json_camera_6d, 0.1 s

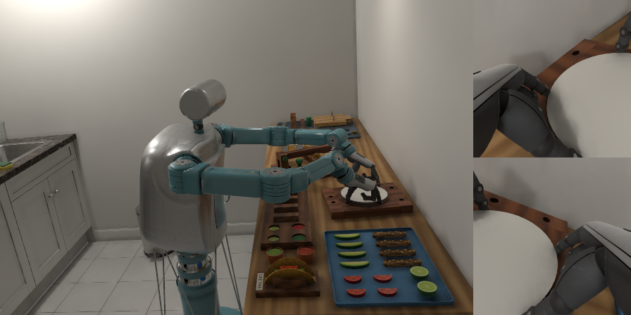R 468 162 1550, 20 80 57, 95 -2 -31, 67, tips 18 -11 122, 18 99 125, 6 43 75. L 511 112 1684, 3 100 1, -95 3 32, 68, tips 18 12 122, 17 -99 125, 6 -44 75. Base. Camera 734, -11 -94 -31
{"right": {"position": [0.468, 0.162, 1.550], "rotation": [0.234, -0.605, 0.761, 0.952, -0.018, -0.307], "gripper": 0.067, "thumb": [0.018, -0.011, 0.122], "index": [0.018, 0.099, 0.125], "middle": [0.006, 0.043, 0.075]}, "left": {"position": [0.511, 0.112, 1.684], "rotation": [-0.316, 0.019, -0.949, -0.948, 0.028, 0.316], "gripper": 0.068, "thumb": [0.018, 0.012, 0.122], "index": [0.017, -0.099, 0.125], "middle": [0.006, -0.044, 0.075]}, "base": [0.000, 0.000, 0.000]}

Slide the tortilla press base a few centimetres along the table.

{"right": {"position": [0.467, 0.163, 1.550], "rotation": [0.236, -0.605, 0.761, 0.953, -0.010, -0.303], "gripper": 0.050, "thumb": [0.019, -0.008, 0.123], "index": [0.017, 0.090, 0.127], "middle": [0.006, 0.043, 0.075]}, "left": {"position": [0.511, 0.112, 1.684], "rotation": [-0.315, 0.019, -0.949, -0.948, 0.027, 0.316], "gripper": 0.050, "thumb": [0.019, 0.008, 0.122], "index": [0.017, -0.090, 0.127], "middle": [0.006, -0.044, 0.075]}, "base": [0.000, 0.000, 0.000]}
